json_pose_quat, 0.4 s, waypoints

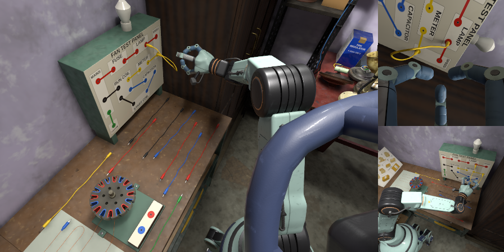R 507 -442 367, 99 -12 -11, 10 -13 99, 26, tips 0 -21 132, 18 10 132, -19 10 132. Base. Camera 140 236 852, 26 -58 -77, -88 -46 5
{"arm": {"position": [0.507, -0.442, 0.367], "rotation": [0.473, 0.585, 0.462, 0.471], "gripper": 0.026, "thumb": [0.000, -0.021, 0.132], "index": [0.018, 0.010, 0.132], "middle": [-0.019, 0.010, 0.132]}, "base": [0.000, 0.000, 0.000]}

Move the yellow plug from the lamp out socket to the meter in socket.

{"arm": {"position": [0.546, -0.440, 0.366], "rotation": [0.320, 0.670, 0.296, 0.601]}}
